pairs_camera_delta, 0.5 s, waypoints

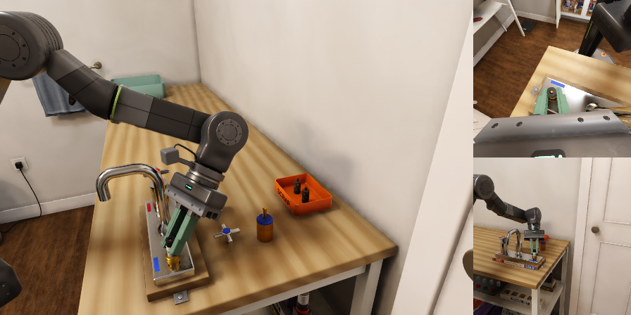R -115 157 537, -41 91 -7, -71 -27 65, 16. Camera 1262, -5 -90 -44

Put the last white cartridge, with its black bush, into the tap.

position x=-1 y=+8 z=+3 rotation rx=+0.3 ry=+0.1 rz=-0.2 grip=-15
